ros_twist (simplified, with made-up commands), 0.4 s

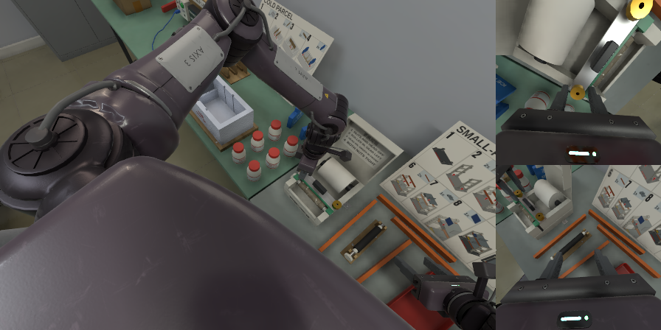R 417 -219 175, 49 42 -76, 64 -77 0, 61. L 496 138 95, 0 0 -100, -96 -28 0, 38. Base. Camera 105 42 769, 36 33 -87, 67 -75 0

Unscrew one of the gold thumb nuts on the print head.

right_twist: {linear: {x: 0.000, y: 0.000, z: 0.000}, angular: {x: 0.00, y: 0.00, z: 0.00}}
right_gripper: {position: 0.061}
left_twist: {linear: {x: 0.001, y: 0.002, z: -0.001}, angular: {x: 0.01, y: 0.00, z: -0.58}}
left_gripper: {position: 0.000}
cmd_vel: {linear: {x: 0.000, y: 0.000}, angular: {z: 0.000}}
